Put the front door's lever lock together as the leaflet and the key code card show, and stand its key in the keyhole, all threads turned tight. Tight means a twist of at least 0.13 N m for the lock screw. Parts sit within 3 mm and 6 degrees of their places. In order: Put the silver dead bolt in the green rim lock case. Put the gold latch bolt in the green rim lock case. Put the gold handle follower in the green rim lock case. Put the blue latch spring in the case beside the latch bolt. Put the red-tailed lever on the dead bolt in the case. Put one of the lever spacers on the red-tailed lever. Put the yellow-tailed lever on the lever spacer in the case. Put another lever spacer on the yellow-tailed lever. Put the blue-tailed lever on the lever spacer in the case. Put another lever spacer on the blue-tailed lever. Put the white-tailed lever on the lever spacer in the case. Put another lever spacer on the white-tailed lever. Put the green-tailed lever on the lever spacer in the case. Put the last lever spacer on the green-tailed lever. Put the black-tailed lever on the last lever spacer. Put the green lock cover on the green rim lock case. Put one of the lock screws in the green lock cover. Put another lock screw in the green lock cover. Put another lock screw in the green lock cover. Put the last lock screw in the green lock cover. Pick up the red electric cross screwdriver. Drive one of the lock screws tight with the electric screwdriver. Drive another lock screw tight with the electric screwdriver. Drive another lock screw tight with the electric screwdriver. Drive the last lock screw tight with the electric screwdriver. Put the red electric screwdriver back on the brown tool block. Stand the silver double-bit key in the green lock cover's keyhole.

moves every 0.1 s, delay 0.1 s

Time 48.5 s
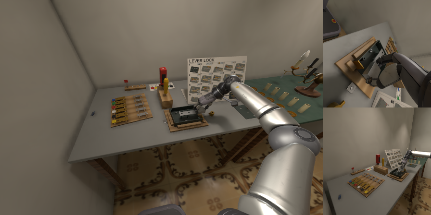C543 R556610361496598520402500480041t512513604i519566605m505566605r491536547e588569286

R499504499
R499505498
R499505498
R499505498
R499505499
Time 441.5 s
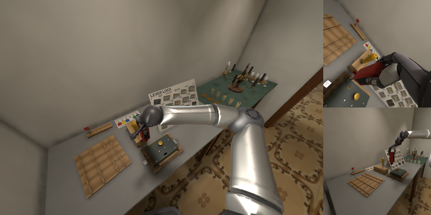C543 R476612329501600501442500581036t513514604i517562605m503562605r490562602e565567303

hold
hold
R500505499500501500500
hold
hold
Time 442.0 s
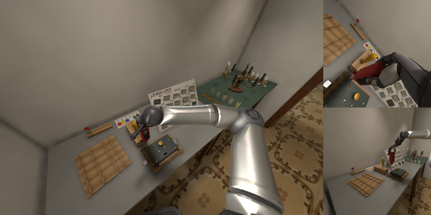C543 R476612329501600501442500581036t513514604i517562605m503562605r490562602e565568303

R500506499
hold
hold
hold
hold
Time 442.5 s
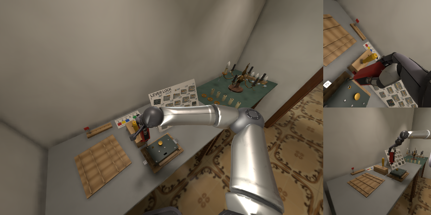C543 R476613328500600501442499582036t513514604i517562605m503562605r490562602e565568303

hold
hold
hold
R499504501499501499500
hold
